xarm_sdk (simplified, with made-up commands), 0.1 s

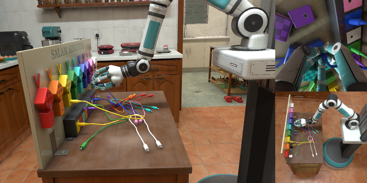R 737 -87 939, 95 1 -31, -11 95 -29, 6, tips 0 -9 145, 11 -7 144, 7 12 145, -4 9 145, -8 -1 142. Base. Camera 515 908 1184, 1 -96 -28, -100 0 -4
arm.set_servo_cartesian([737.0, -87.2, 938.8, -136.7, 64.6, -132.9])
arm.set_gripper_position(33)
arm.move_thumb(0.0, -9.5, 145.2)
arm.move_index(11.3, -6.6, 144.4)
arm.move_middle(6.7, 11.6, 144.6)
arm.move_ring(-4.4, 9.3, 145.3)
arm.move_little(-7.7, -1.4, 142.4)
base.move(0.0, 0.0, 0.0)

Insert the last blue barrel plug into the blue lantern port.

arm.set_servo_cartesian([739.5, -86.8, 938.8, -136.2, 64.7, -132.5])
arm.set_gripper_position(201)
arm.move_thumb(0.0, 21.5, 119.1)
arm.move_index(-26.4, 9.0, 105.3)
arm.move_middle(-16.0, -22.9, 105.3)
arm.move_ring(19.0, -25.5, 103.2)
arm.move_little(26.9, 8.7, 106.4)
base.move(0.2, 0.0, 0.0)
